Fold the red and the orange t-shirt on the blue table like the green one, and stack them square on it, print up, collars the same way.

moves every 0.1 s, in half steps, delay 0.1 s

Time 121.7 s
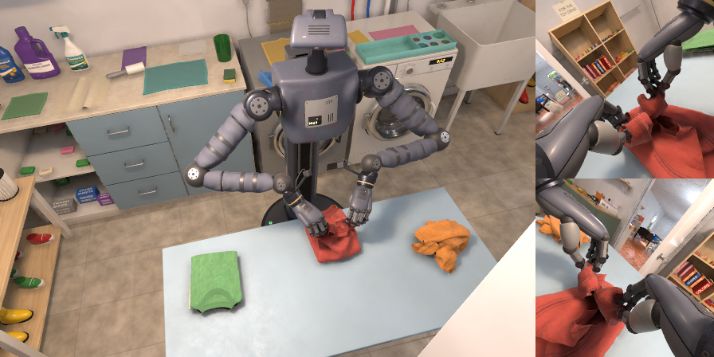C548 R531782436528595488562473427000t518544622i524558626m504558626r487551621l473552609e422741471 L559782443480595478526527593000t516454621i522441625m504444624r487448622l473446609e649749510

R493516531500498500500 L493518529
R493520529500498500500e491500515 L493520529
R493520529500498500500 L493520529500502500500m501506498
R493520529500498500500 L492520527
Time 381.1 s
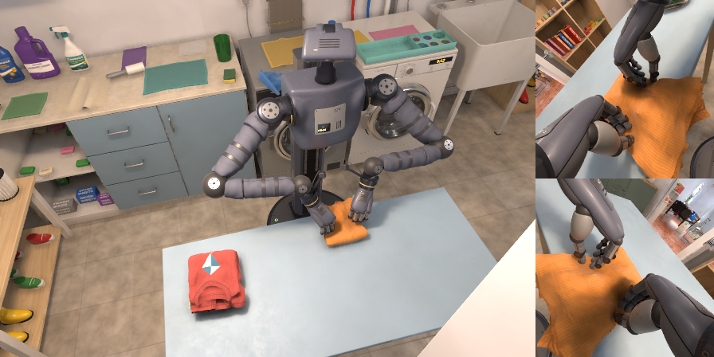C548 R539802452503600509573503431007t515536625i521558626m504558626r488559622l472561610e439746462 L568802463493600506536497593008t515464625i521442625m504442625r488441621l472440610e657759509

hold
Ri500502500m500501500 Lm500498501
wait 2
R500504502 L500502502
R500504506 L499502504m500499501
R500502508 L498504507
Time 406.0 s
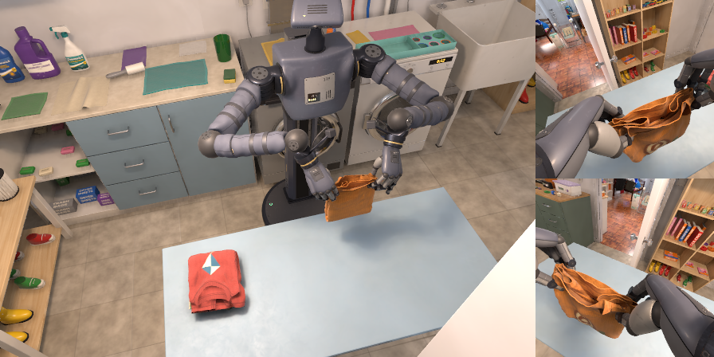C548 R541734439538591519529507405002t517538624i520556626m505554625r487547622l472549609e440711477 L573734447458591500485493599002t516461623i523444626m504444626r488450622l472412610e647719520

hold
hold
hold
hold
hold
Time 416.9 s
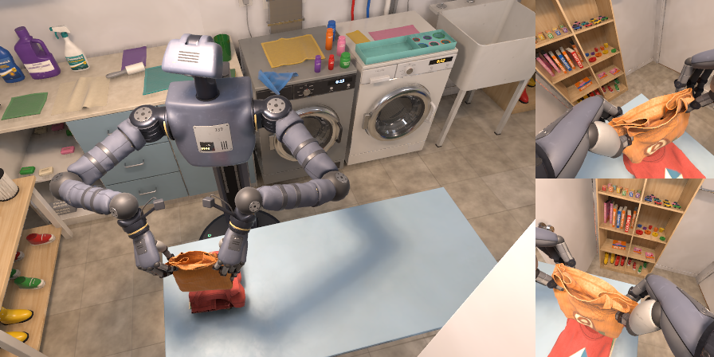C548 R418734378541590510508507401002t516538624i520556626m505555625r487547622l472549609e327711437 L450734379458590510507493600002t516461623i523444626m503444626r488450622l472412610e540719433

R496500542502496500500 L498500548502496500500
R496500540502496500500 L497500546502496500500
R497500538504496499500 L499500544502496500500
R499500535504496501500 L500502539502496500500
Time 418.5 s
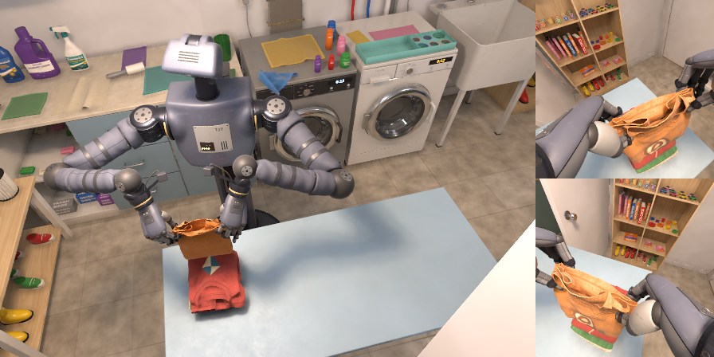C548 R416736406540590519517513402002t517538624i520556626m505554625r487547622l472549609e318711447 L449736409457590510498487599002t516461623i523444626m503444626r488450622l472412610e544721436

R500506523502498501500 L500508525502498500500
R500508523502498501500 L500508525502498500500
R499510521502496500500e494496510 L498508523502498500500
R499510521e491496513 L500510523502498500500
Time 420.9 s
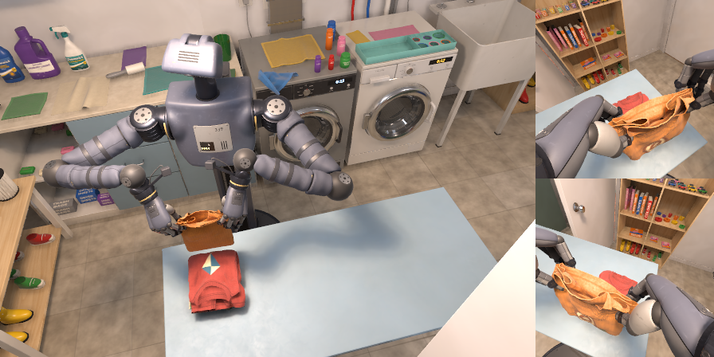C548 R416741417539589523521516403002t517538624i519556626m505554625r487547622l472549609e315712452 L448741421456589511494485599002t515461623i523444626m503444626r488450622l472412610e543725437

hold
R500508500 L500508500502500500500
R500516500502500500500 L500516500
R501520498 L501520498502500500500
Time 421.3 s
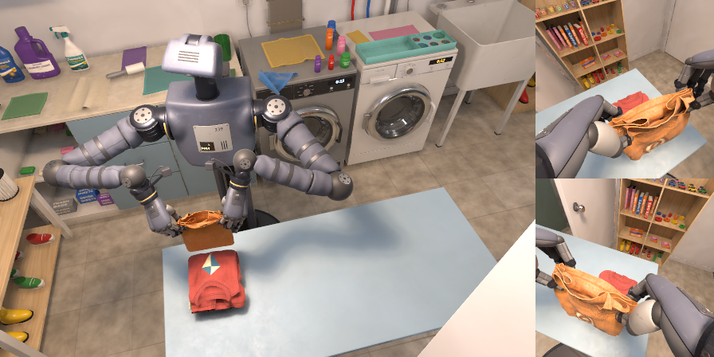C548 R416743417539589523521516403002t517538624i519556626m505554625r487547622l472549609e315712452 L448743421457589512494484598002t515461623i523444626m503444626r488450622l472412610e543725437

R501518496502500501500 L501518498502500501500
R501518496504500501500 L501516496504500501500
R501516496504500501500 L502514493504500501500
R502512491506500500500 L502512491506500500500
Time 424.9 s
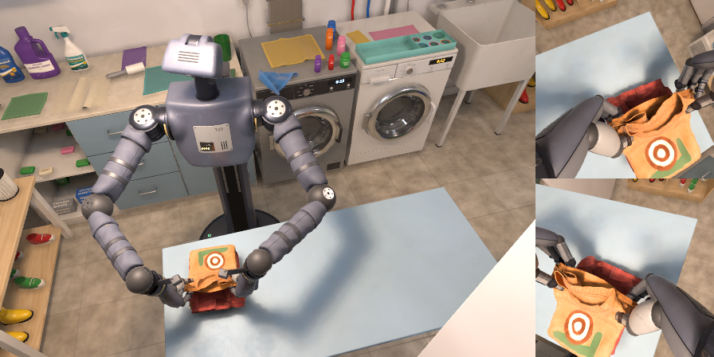C548 R420777382532560573517573433002t516538624i520556626m505554625r487547622l472549609e350726426 L453777386449559563498427568002t515461623i523444625m503444626r488450622l472412610e530736434

hold
R500500500502500500500
hold
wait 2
R501508496504500501500 L501508496504500501500
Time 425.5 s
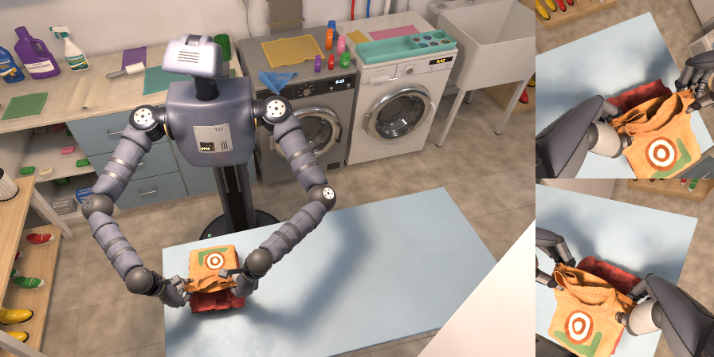C548 R420777382532560574517573434002t516538624i520556626m505554625r487547622l472549609e350726426 L453777386449560562498427568002t515461623i523444625m503444626r488450622l472412610e530736434

R500516492511500501500 L500516492511500501500
R499518490513500503500 L500518492513500501500
R500516492511500501500 L500514492511500501500
R501510496509500502500 L499510494509500502500
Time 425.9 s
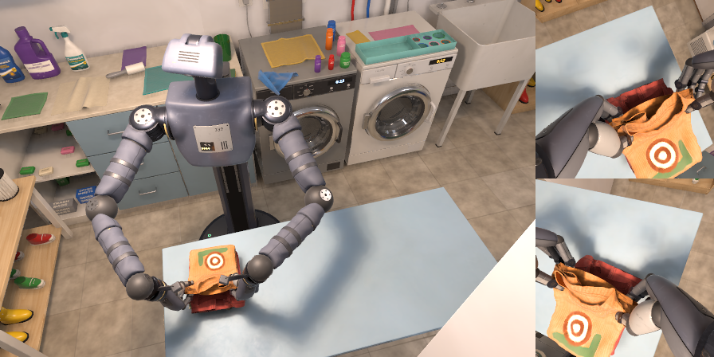C548 R420779381532555577516577438002t516538624i520556626m505554625r487547622l472549609e354727424 L453779385449555566498423564002t515461623i523444625m503444626r488450622l472412610e528737433

R500506498 L500506498
R500502498
L500502500
hold
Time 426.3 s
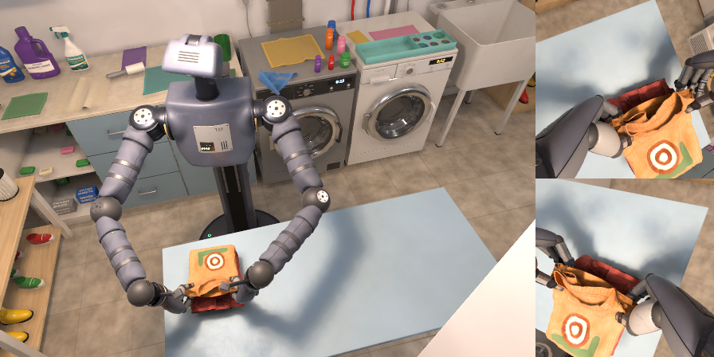C548 R420781380531553579515579441002t516538624i520556626m505554625r487547622l472549609e357727423 L453781384448552568499420561002t515461623i523444625m503444626r488450622l472412610e525737433

hold
hold
R500500500502500500500
hold
R500498502500500500500m499491496 L500498500i497517493
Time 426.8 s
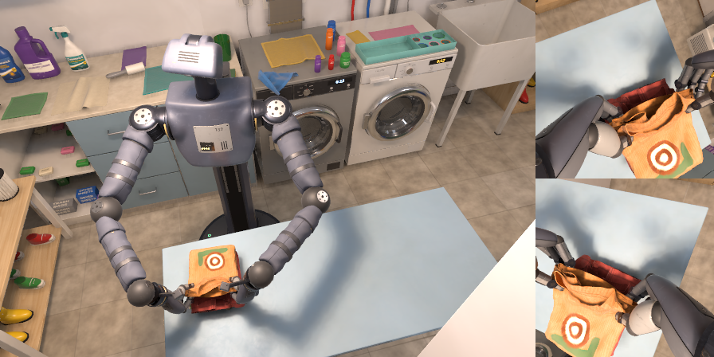C548 R420781380531552579515580442002t516538624i520556626m505554625r487547622l472549609e358727423 L453781384449552568499421561002t515461623i523444625m503444626r488450622l472412610e525737433

R500496502t501522491i500485494m499494497r500503500l500503500 L500496502t502480492i497513495m501507497r499498500l500506501
Rt500508497i501495497m499500499r500507500l500507500 Lt501495498i498502498m501500498r500494500l501515501
R498496500t499496500i501504499m500506500r500511500l499514501 L500496502t500504501i499496500m500496500r499490500l501521499
R499494502i501503499m500505500r500507500l502506500 L500494502t500506501i500495500m500495500r500492500l502516498
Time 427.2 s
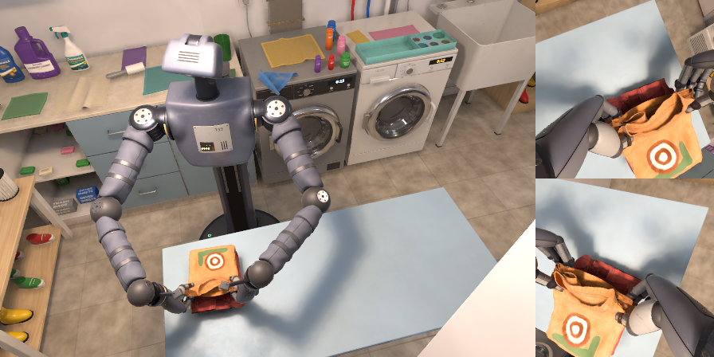C548 R420780380531552579515580441003t516538624i520556626m504555625r487550622l472552609e357727423 L453780384449552568499421561003t515462623i521444626m504443626r487448622l472420612e526737433

R499494502t499491500i501507499m501509500r500510500l501509499 L500494502t500510501i500492500m500493500r500489501l500505498
R499494502t499493501i501506500m501505500 L500494502t500507501i500494500m500495500r500494500
R499494502t500493500i500507500m500506500r500509500l500507500 L500494502t500506500i500495500m500495500r500493500l499496500
R498494500t500496500m500504500r500506500l499506500 L502494501i500497500m500497500l499496500
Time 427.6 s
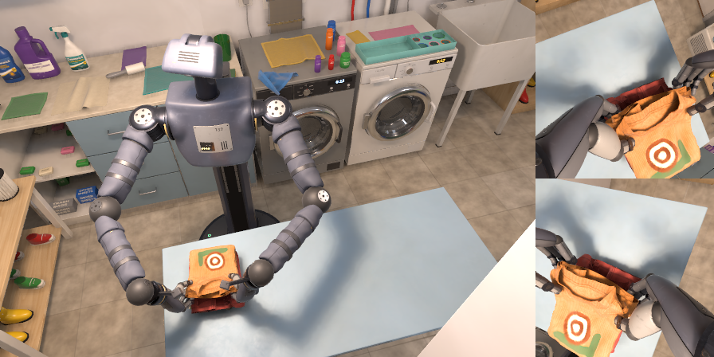C548 R420779380531552579515580442019t515530624i521564625m504564625r487562622l473564609e356727423 L453779385448552568499420561020t515471624i521435625m504436625r487436622l473434609e526737433

R498494500t500497500i500503500m500504500r500505500l500505500 L502494501t500503500i500497500m500497500r500496500l500496500
R500494500t500498500r500503500l500504500 L502494501m500497500r500497500l500497500
R498496500 L502496500t500502500
R496496499t500498500i500501500m500501500r500501500l500502500 L504496499i500499500
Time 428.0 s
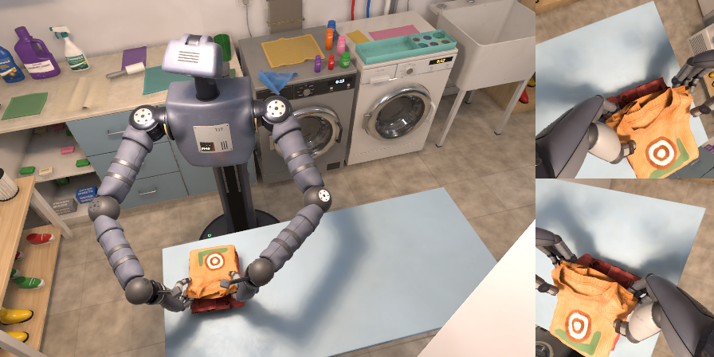C548 R420778380531552579515580442027t515526624i521568625m504568625r487569622l473570609e356727423 L454778385448552568499421561028t515474624i521432626m504432625r487431622l472429609e527736433

R493496496 L506496499l500499500
R492496494498500500500i500501500m500501500r500501500 L510496498t501501500i500499500m500499500r500499500
R490496492498500499500 L513496495498500499500l500499500
R488496493498500499500t500499500i500501500m500501500r500501500l500501500 L515496494t500501500i500499500m500499500r500499500l500499500
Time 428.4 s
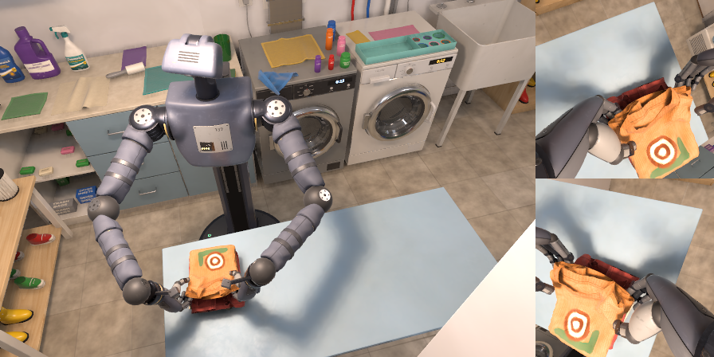C548 R418777380531553579515579441030t515524624i521569625m504569625r487570622l473572609e356726423 L455777385449552568499420561030t515475624i521430626m504431625r487430622l472428609e527736433

R487496491498500500500 L515496494498500500500t500501500
R485496489496500501500m500501500r500501500 L516498496496500501500t500501500m500499500r500499500l500499500
R485496489496500499500 L517498496496500499500t500501500
R483496490496500499500t500499500i500501500 L519496495496500499500t500501500
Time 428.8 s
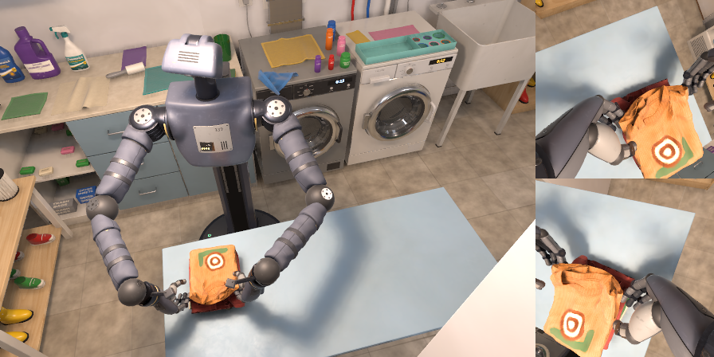C548 R416777377531554578515578440032t515523624i521570625m504570625r487571622l473573609e355725423 L458777383449554567499422563032t515476624i521429626m504430625r487429622l472427609e529735433

R481496490496500499500 L519494495496500499500
R482496492496500499500e488490501 L517496496496500499500
R484496494496500499500 L517496496496500499500
R484494494494500500500 L518494497496500499500
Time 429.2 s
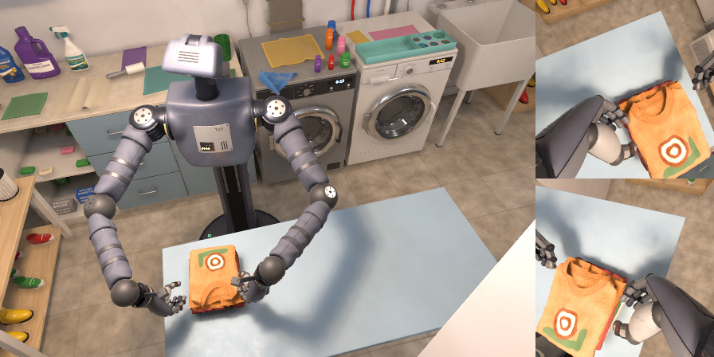C548 R412776375532556576516576437033t514523624i521571625m504571625r487571622l473573609e353724424 L462776382449557565498424565033t515477624i521429626m504429625r487429622l472427609e532735434

R484494494494500500500 L516494500494500500500
R484492496494500500500 L517492502494500500500
R487490499494500500500 L515490502494502500500e520488507
R486488502492500500500 L513488503492500500500e520488507
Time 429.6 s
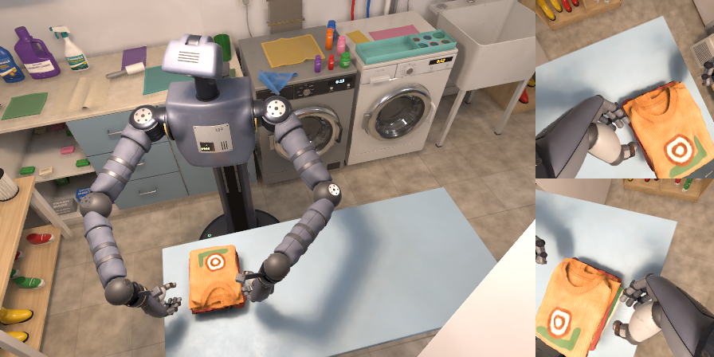C548 R409775374532560574516573434033t514523624i521571625m504571625r487571622l473573609e350723425 L466775382449560562498427568033t515477624i521429626m504429625r487429622l472427609e535734436

R486484502489500499500 L512484505489500499500
R486480503487500497500 L513480509487500497500
R487476507485500498500 L513476509485500498500
R486472510485500498500 L511474512483500498500
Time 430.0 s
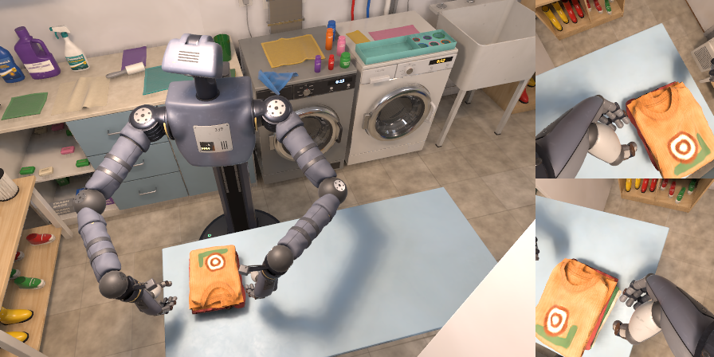C548 R406772374533565569517567428033t514523624i521571625m504571625r487571622l473573609e344722428 L469772383450565558497432574033t515477624i521429626m504429625r487429622l472427609e540732438

R486470510483500496500 L512470514483500498500
R486468510481500497500 L514468513481500499500
R486466512479500497500 L512466514479500497500
R486464512479500497500 L511464518479500497500
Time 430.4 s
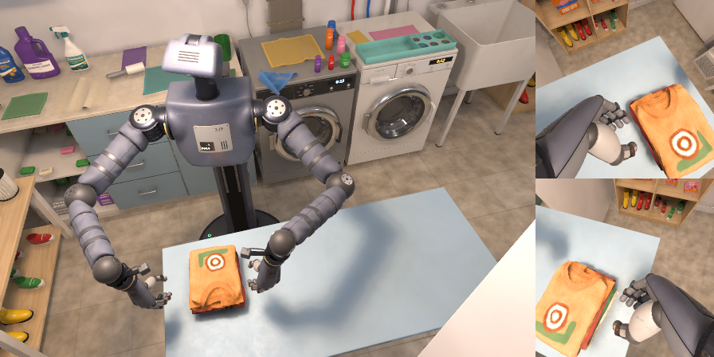C548 R403766376534573560519557420033t514523624i521571625m504571625r487571622l473573609e335720433 L472766385451573548496443582033t515477624i521429626m504429625r487429622l472427609e547730442

R485464514479500497500 L511462518477500498500
R487466514479500497500 L510466516479500497500
R492478508485500498500 L507480511487500499500
R497494503496500499500 L503492503
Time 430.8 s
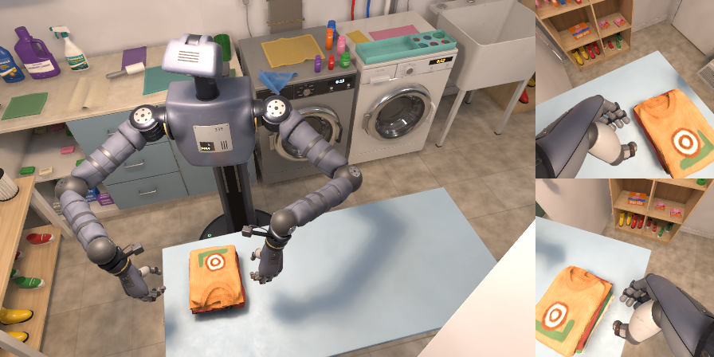C548 R400758378536582545520541411033t514523624i521571625m504571625r487571622l473573609e326717440 L474758388453582534495459591033t515477624i521429626m504429625r487429622l472427609e554727448

hold
hold
hold
R500498502
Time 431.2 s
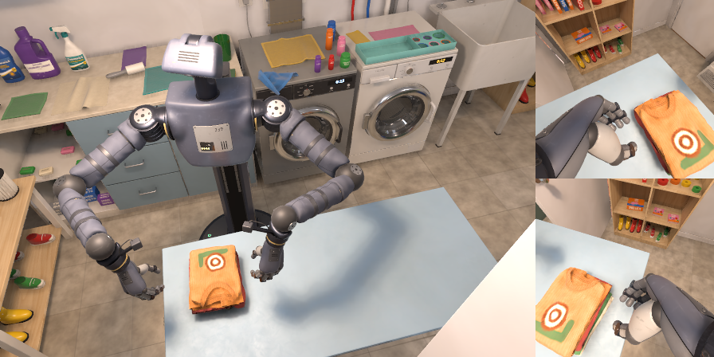C548 R399758378536582545520541411033t514523624i521571625m504571625r487571622l473573609e326717440 L474757388453582534495459591033t515477624i521429626m504429625r487429622l472427609e554727448

hold
R500498502
hold
hold
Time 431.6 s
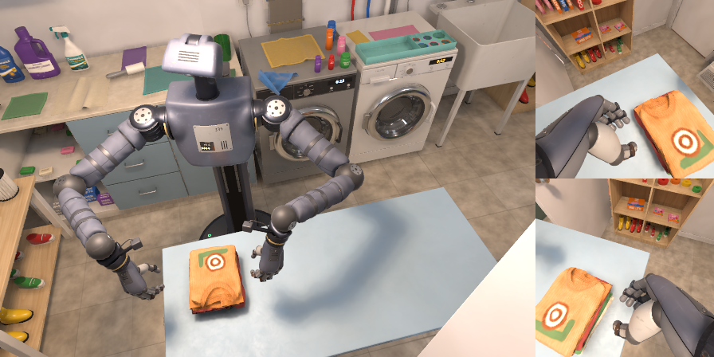C548 R400757378536582545520541411033t514523624i521571625m504571625r487571622l473573609e326717440 L474757388453582534495459591033t515477624i521429626m504429625r487429622l472427609e554727448

hold
R496492507498500500500t501497500i500502500m500503500r500503500l500503500 L502494508498500499500t500503500i500497500m500497500r500497500l500497500
R493486514494500500500t501495500i500505500m500505500r500505500l500505500 L502486516496502499500t500504500i500496500m500496500r500496500l500496500
R492482518493500498500m500505500r500505500l500505500 L503482520494502500500t500505500i500495500m500495500r500495500l500495500
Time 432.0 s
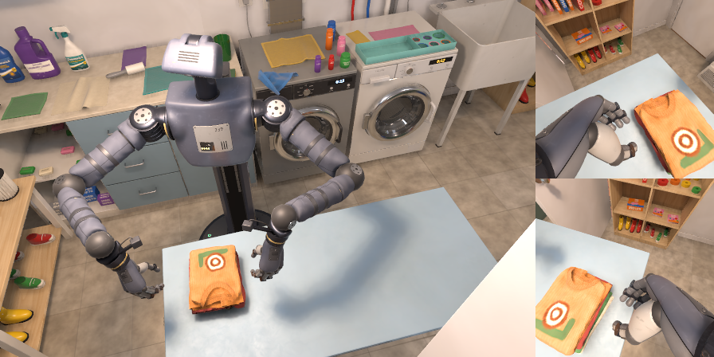C548 R399756379536582544520540410036t515521624i521572625m504572625r487573622l473575609e325717441 L475757389454582533495460592036t515479624i521428626m504427625r487427622l472425609e554727448

R493484520494500500500t500496500i500504500m500504500r500504500l500504500 L503484520494500500500m500497500
R494484518494500500500t500496500i500503500m500504500r500504500l500504500 L504484517494500500500t500505500i500496500m500496500r500496500l500496500
R494484518494500500500t500496500i500503500m500504500l500504500 L504484516494500500500
R494484518496502499500t500495500i500504500m500504500r500504500l500504500 L504484517494500500500t500505500i500495500m500495500r500495500l500495500
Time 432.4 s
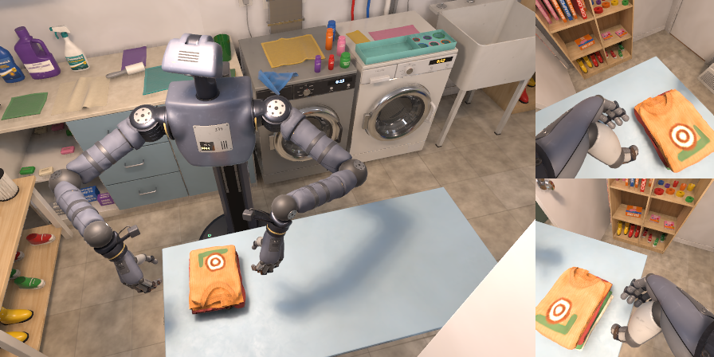C548 R397752383536584539520534408048t515515624i521578625m504579625r487579622l473581609e320716446 L475753393454584529495465594048t515485624i521422626m504422626r487421622l472420609e558726452

R492484518496502499500i500504500m500503500r500503500l500503500 L503484518494500500500t500503500i500497500m500497500r500497500
R492484518494500500500t500495500i500505500m500504500r500505500l500503500 L503484518493500498500t500505500i500495500m500495500r500495500l501496500
R492484518494500500500l500503500 L503484518494502500500t500503500i500497500m500497500r500497500
R494484518493500498500t500495500i500504500m500505500r500505500 L504482517494502500500t500505500i500495500m500495500r500495500l500495500
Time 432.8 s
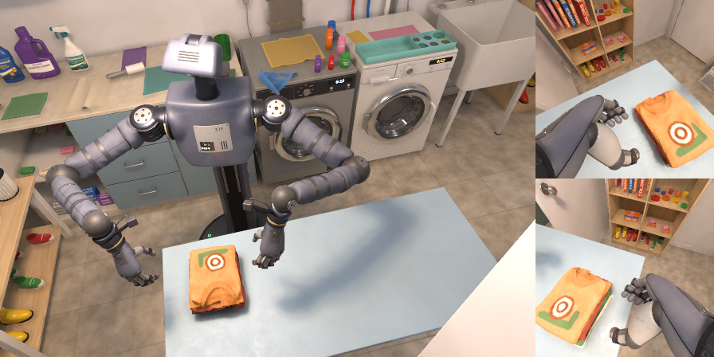C548 R396749387537586536519531407057t515511624i521583625m504583625r487584622l472585609e318714449 L476750397455586525495470595056t515489624i521418626m504417626r487417622l472415609e560725453

R494484516493500498500t500497500m500503500r500503500l500503500 L504484517494500500500m500497500l500497500
R492484517494500500500t500495500i500505500m500505500r500504500l500504499 L503484518494500500500t500505500i500495500m500495500r500495500l500496499
R492484518494500500500t500497500i500503500m500503500 L503484520496500499500
R492482518494500500500t500495500i500505500m500505500r500505500l500505499 L504484517496500499500t500505500i500495500m500495500r500495500l500496498
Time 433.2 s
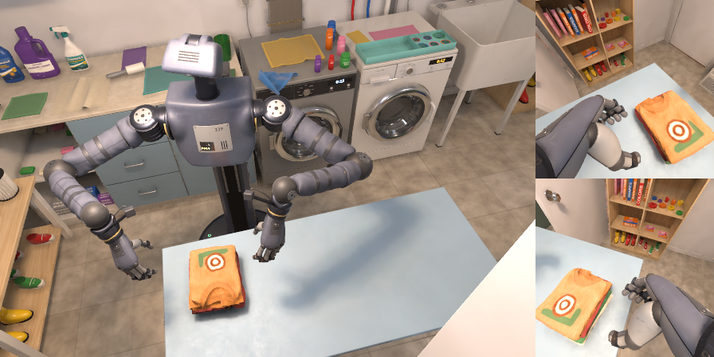C548 R394746391538587531519525405068t515505624i521588625m504588625r487589622l472590609e314713455 L477746401455587521495475597068t514494624i521412626m504412626r487411622l473411609e562723457

R492484518496500499500t500497500m500503500r500503500l501501500 L503484518494502500500
R492484518496500499500t500495500i500505500m500505500r500505500l501502499 L503484518494502500500t501505500i500495500m500495500r500495500l499493498
R494484518494500500500t500497500i500503500m500503500r500503500l500502499 L504484517494500500500t501504500
R494484516494500500500t500495500i499505500m500505500r500505500l499506498 L504484517494500500500t500505500i500495500m500495500r500496500l499494497
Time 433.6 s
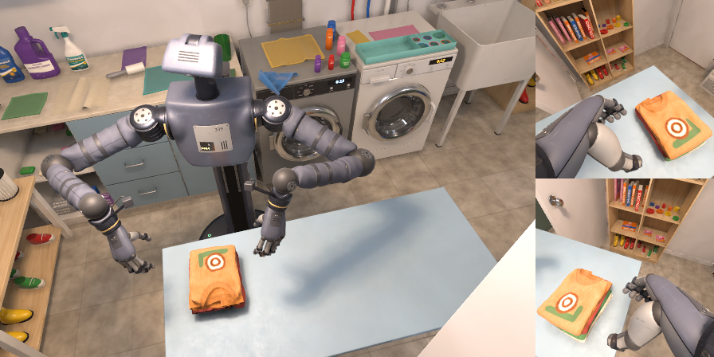C548 R393743394539588528519522404077t515501624i522593625m504593625r487593622l473592608e312711458 L477743404456588517496479598077t515499624i521407626m504407626r487406622l472407608e564722458

R492484518494500500500t500497500i499503500m500503500r500503500l500502499 L503484518494500500500t500504500r500496499l500496498
R492484518494500500500t500495500i500505500m500505500r500505500l500504498 L503484518494500500500t500505500i500496500m500496500r500495499l500496498
R494484516494500500500i500503500 L503484518496500499500l501499500
R496490509l500501500 L502490510498502499500
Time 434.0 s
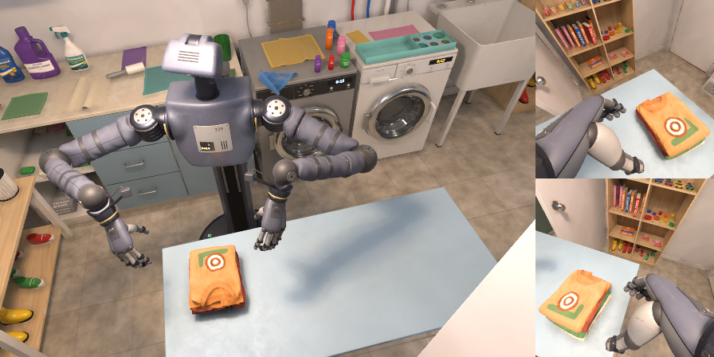C548 R391739398539589522519516403089t515495624i521599625m504599625r487599622l472598605e308709464 L478739408456589513495484599089t515506624i521401626m504402626r487400621l472401605e566719462

R499496504 Ll500499500
Rl500501500 L500502500500500500500
hold
L500500500
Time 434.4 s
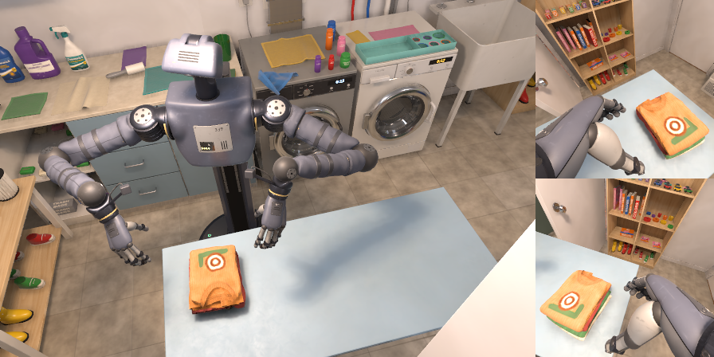C548 R391739398539589522519516403090t515494624i521599625m504599625r487600622l472598605e308709464 L478739408457589512496484599090t515506624i521401626m504401626r487400621l472401605e567719462

hold
hold
R500502498
L500498500
hold
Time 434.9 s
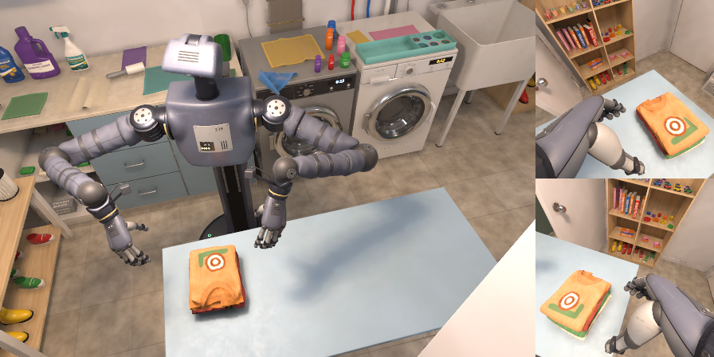C548 R391739398539589522519516403090t515494624i521599625m504599625r487600622l472599605e308709464 L478739408457589513496484599090t515506624i521401626m504401626r487400621l472401605e567719462

hold
hold
hold
hold
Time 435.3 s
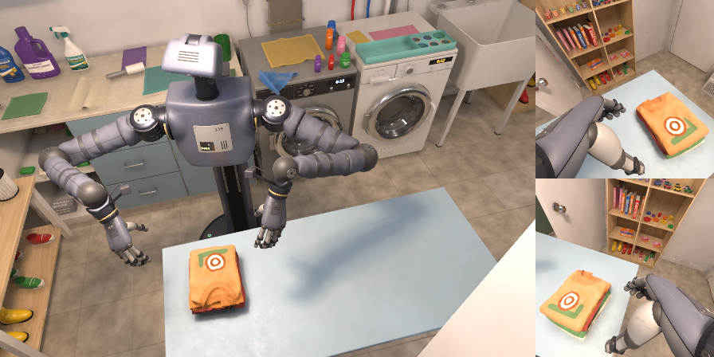C548 R391739398539589522519516403090t515494624i521599625m504599625r487600622l472599605e308709464 L478738408457589512496484599090t515506624i521401626m504401626r487400621l472401605e567719462

hold
hold
hold
hold
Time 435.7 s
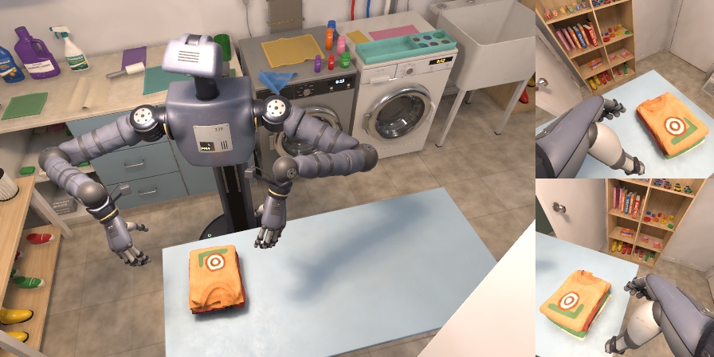C548 R391739398539589522519516403090t515494624i521599625m504599625r487600622l472599605e308709464 L478738408457589513496484599090t515506624i521401626m504401626r487400621l472401605e567719462

done
